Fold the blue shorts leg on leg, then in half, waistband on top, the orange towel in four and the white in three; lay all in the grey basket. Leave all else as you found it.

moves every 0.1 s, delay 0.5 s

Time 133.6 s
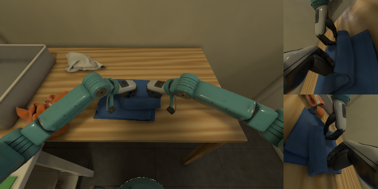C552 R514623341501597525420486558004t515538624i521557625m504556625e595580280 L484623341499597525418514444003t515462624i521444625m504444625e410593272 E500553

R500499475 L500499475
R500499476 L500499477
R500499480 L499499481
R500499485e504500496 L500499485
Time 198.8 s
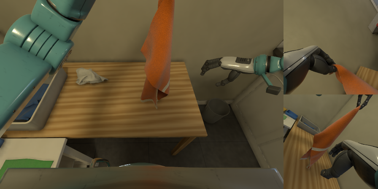C554 R570594338472594519423466553060t515509624i521585626m504585625e623572251 L516524362517591538462542418000t515462626i521448626m505449627e447540309 E500554

hold
hold
hold
hold
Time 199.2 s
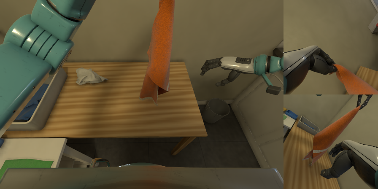C554 R570594338472594519423466553060t515509624i521585626m504585625e624572251 L517524362517591538462542418000t515462626i521448626m505449627e447540309 E500554

hold
hold
hold
hold
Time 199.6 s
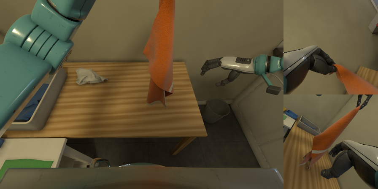C554 R570594338472594519423466553060t515509624i521585626m504585625e624572251 L517524362517591538462542418000t515462626i521448626m505449627e447540309 E500554

hold
hold
hold
hold
